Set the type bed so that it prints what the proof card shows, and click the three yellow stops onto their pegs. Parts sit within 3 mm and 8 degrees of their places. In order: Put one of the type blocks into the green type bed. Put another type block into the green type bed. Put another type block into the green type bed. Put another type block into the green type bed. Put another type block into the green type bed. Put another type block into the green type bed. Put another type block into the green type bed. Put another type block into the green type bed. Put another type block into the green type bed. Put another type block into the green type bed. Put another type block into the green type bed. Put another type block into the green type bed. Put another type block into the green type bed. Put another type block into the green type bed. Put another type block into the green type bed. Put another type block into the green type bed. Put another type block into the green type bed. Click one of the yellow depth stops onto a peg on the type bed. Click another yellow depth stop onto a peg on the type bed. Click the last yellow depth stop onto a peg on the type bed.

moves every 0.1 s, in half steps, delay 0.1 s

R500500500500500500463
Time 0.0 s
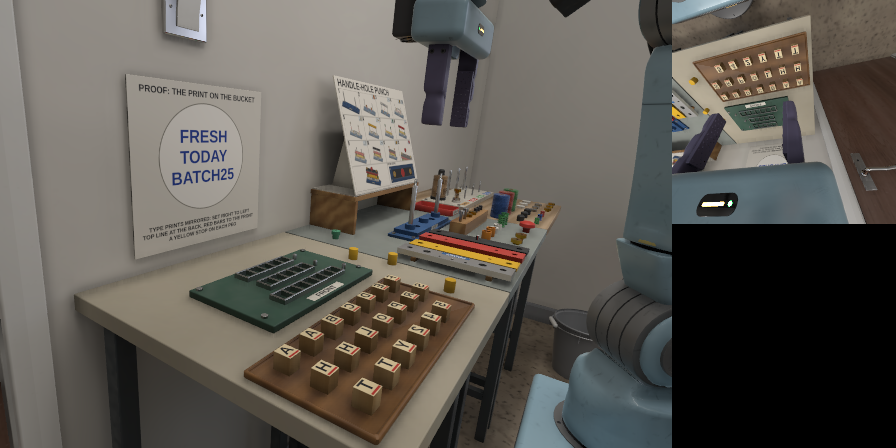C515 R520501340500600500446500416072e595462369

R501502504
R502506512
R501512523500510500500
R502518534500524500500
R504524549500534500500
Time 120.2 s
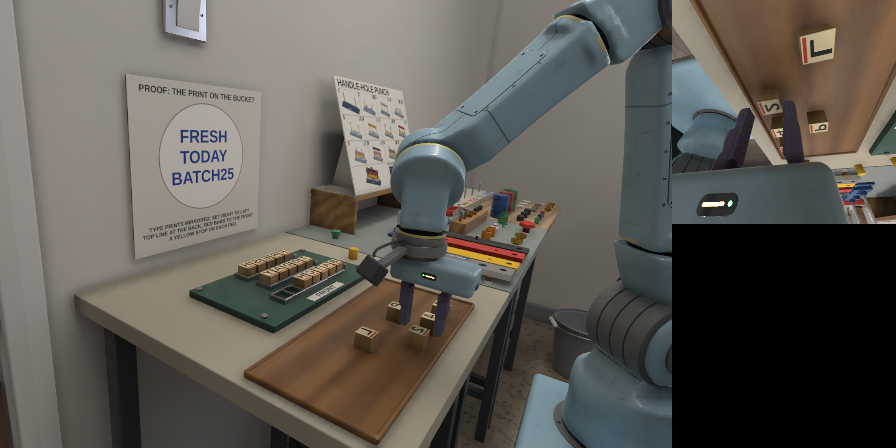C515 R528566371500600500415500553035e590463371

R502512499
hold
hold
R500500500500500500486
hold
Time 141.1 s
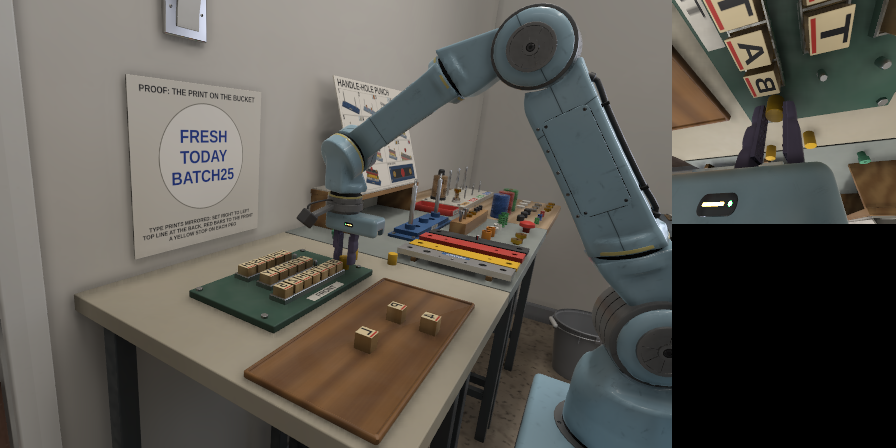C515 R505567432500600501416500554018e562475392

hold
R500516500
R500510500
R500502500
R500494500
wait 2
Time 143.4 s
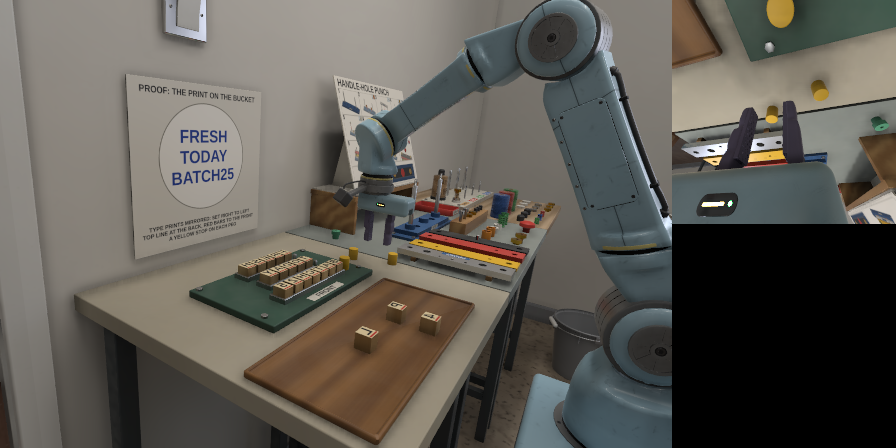C515 R522560446500600501416500554031e572471395

R536516528
R518518516
R505516506
R500512500
R499508498
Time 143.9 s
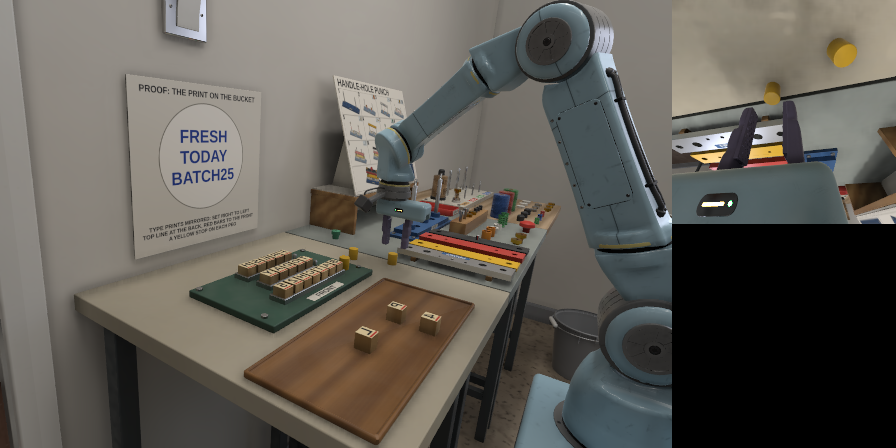C515 R531564453500600501416500554031e574471398

hold
hold
hold
R502506499
R503516497
R503522497
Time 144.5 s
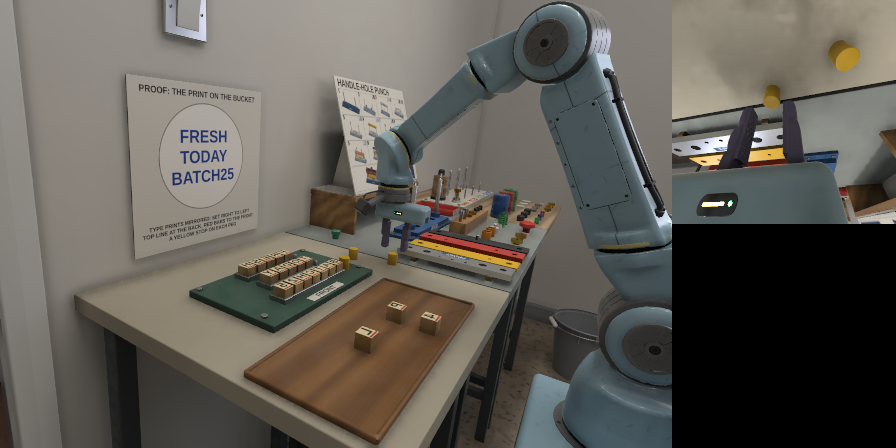C515 R531565453500600501416500554031e573472398

R502522499
R502518499
R502512499
hold
hold
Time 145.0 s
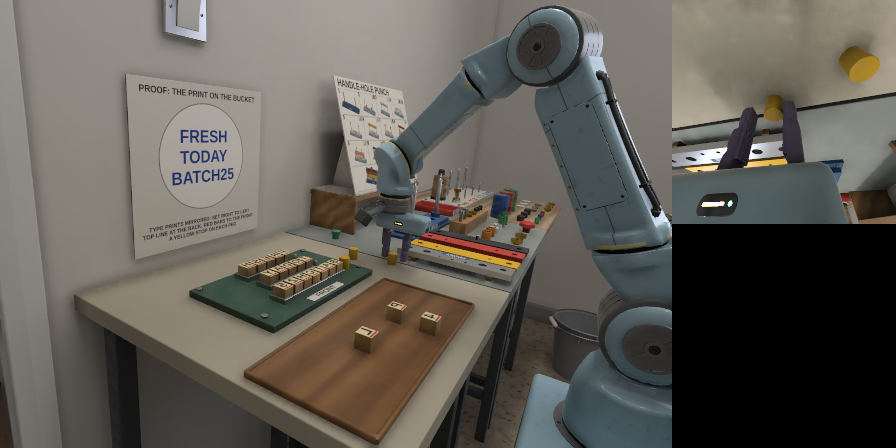C515 R531570453500600501416500554031e572473400

R500500500500500500487
hold
hold
hold
R500500500500500500497
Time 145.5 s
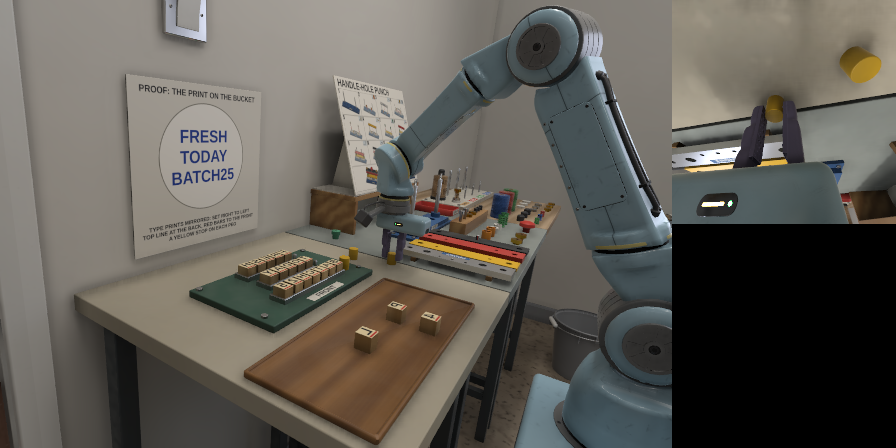C515 R531571453500600501416500554019e572473400

hold
hold
R500492500
R500482500500500500496
R497468500500500500508
R492456496
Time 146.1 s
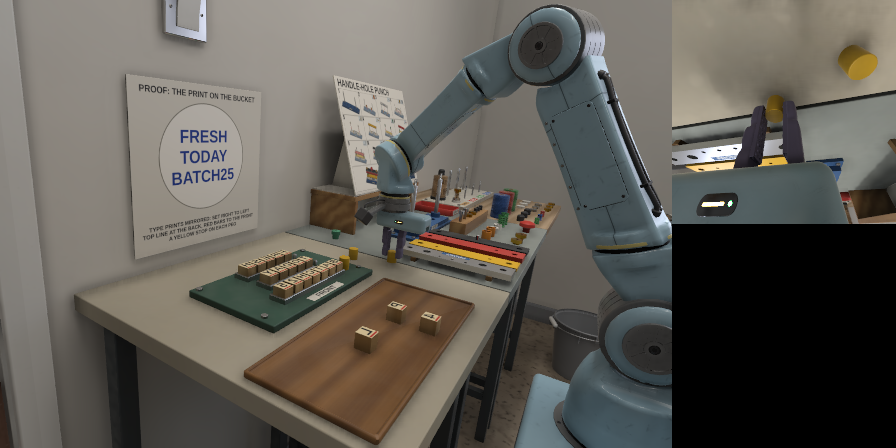C515 R531569453500600501416500554019e572472399

R474448487
R454448478
R433464469
R421482464
R413494460
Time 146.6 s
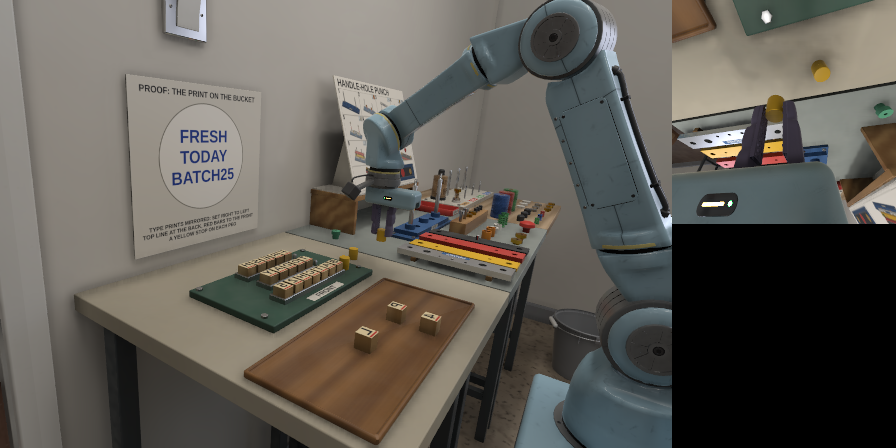C515 R522557448500600501416500555019e573471395

R417500462
R420502462
R424502464
R433500469
R446500475
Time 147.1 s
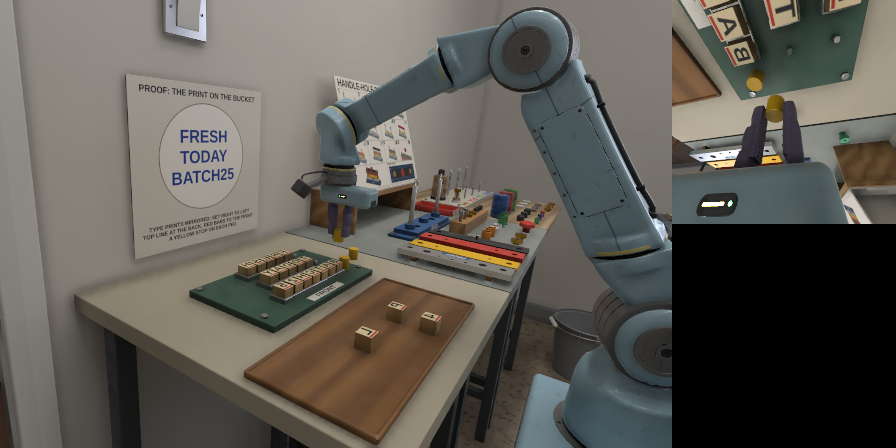C515 R500556438501600501416500555019e561476393

R466508484
R484514493
R494514499
R500510500
R502508499
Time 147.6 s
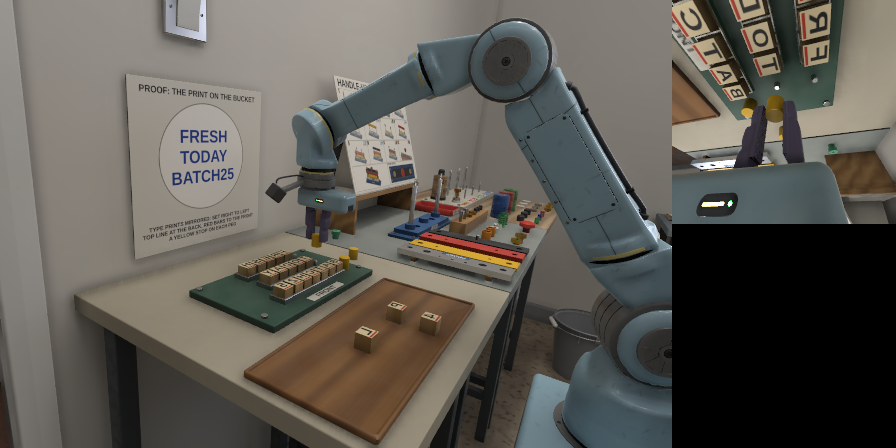C515 R492558434500600501416500554019e555479392

R500504500
hold
hold
hold
R500512500
R500522500
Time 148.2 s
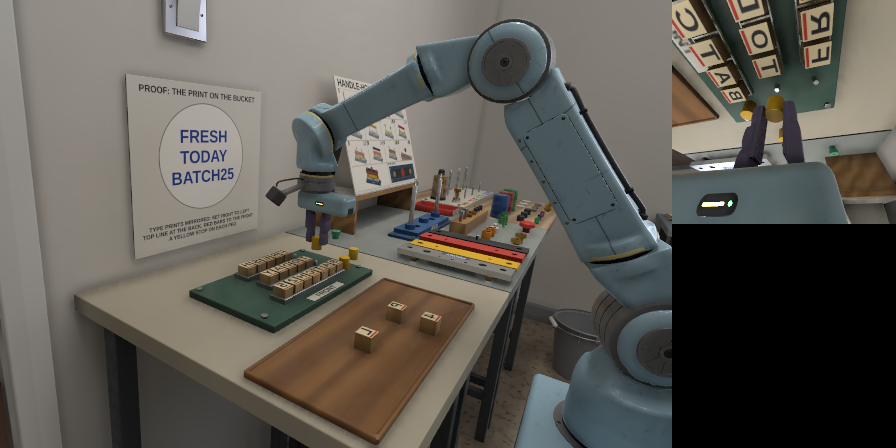C515 R492559434500600501416500554019e555479393

R499524498
R500520500
R500516500
R500512500
R500510500
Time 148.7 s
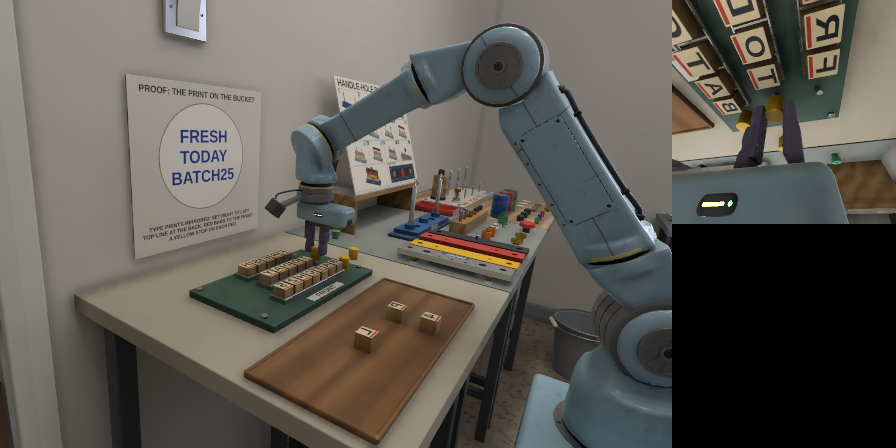C515 R492565434500600501416500554019e553481393

R500510500
R500508500
hold
hold
hold
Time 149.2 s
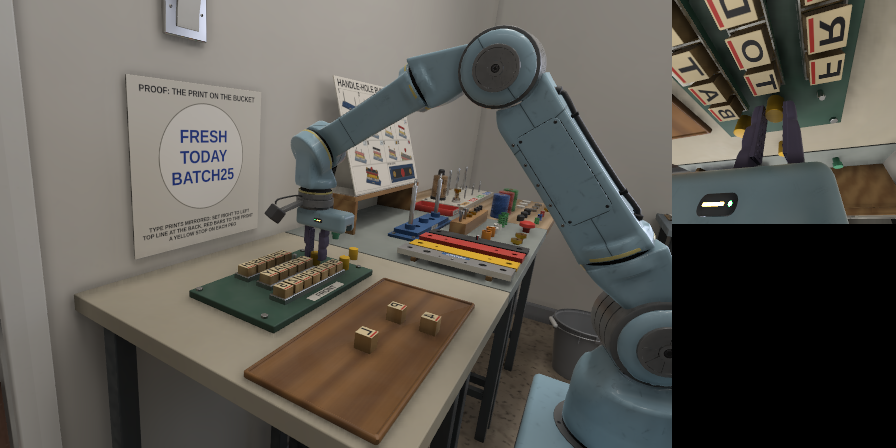C515 R492567434500600501416500554019e553481393

R500504500500500500490
R500508500
R500510500
R500512500
R500516500
R500518500
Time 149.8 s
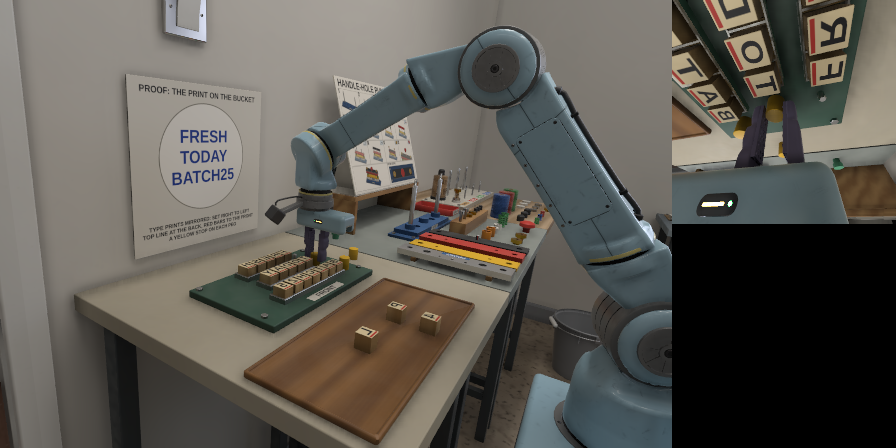C515 R492567434500600501416500554018e553481393

R500520500
hold
R500514500
R500508500
R500500500
R500494500
R500492500
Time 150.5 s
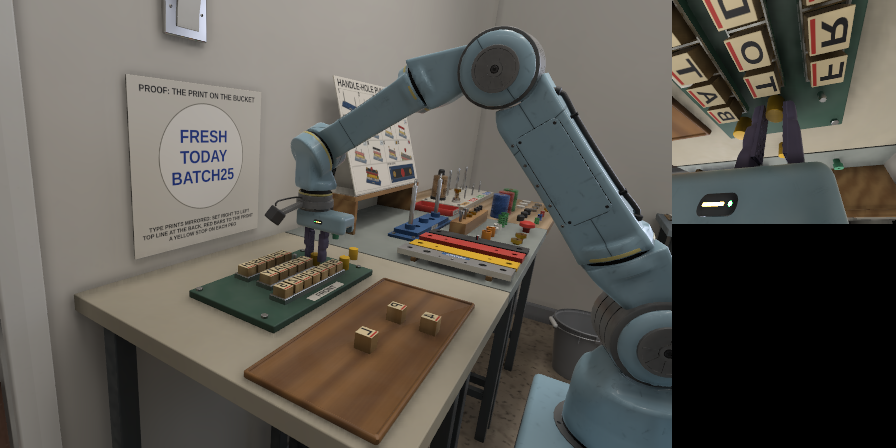C515 R492567434500600501416500554018e553481393

hold
hold
R500492500500500500513
hold
hold
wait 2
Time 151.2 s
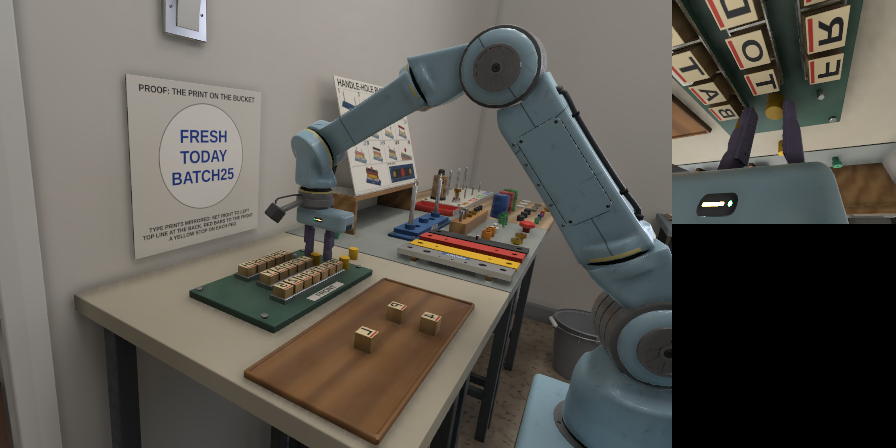C515 R491566434500600501416499554031e553481393

hold
R500500500
R498496501
R497486503
R500474503
R511472514
R526476535
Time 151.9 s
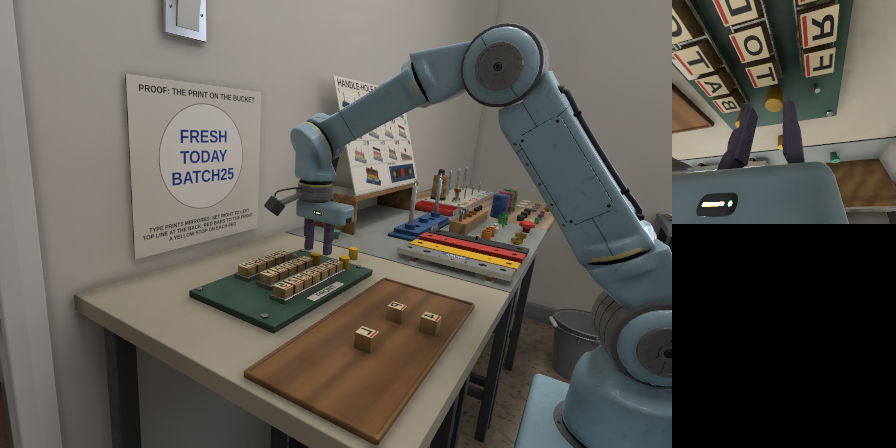C515 R491563435500600501416500554031e554481393

R541484557
R552492566
R553500568
R552504566
R543510555
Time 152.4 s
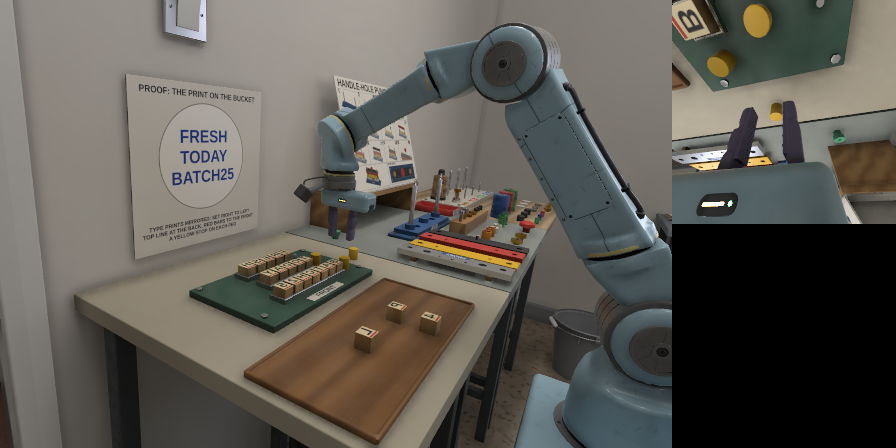C515 R504560451500600501416500554031e559479399

R530516540
R519520523
R509518511
R501512502
R499508498
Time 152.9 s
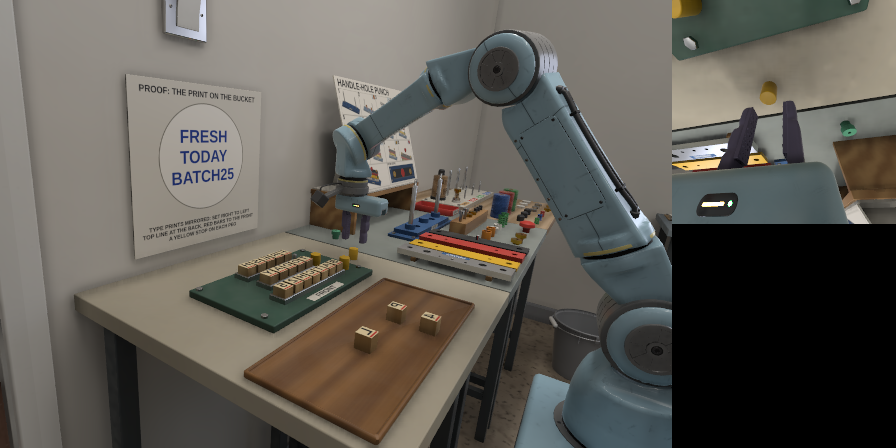C515 R510564458500600501416500554031e560480404

hold
R500502500
hold
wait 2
R503506495
R506516492498500501500
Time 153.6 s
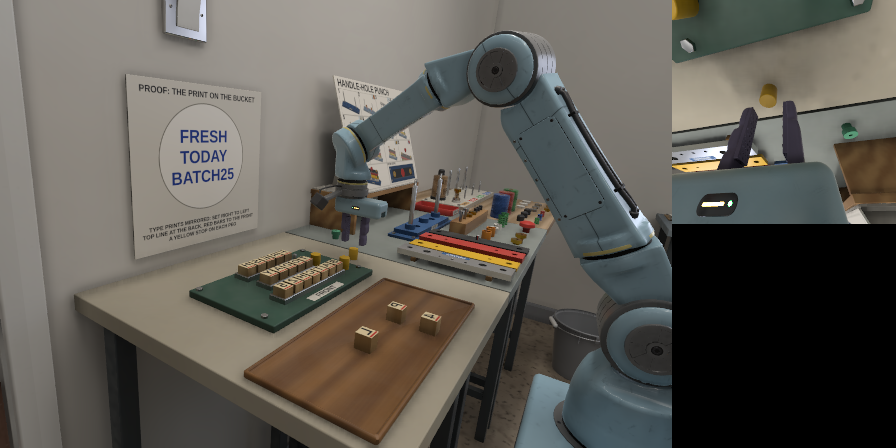C515 R510565458500600501416500554031e560480404

R506522492
R505524496
R502518499
R502512499
hold
